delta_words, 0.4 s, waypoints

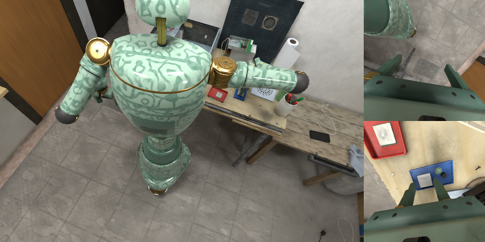R 451 984 780, -1 100 -1, 37 1 93, 46. L -386 1100 728, 1 100 -1, -99 1 15, 110. Base. Camera 1934, 7 87 48, 100 -8 0

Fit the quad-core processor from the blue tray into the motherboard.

R right 5 down 21 tipaway 0 L right 0 B500500500
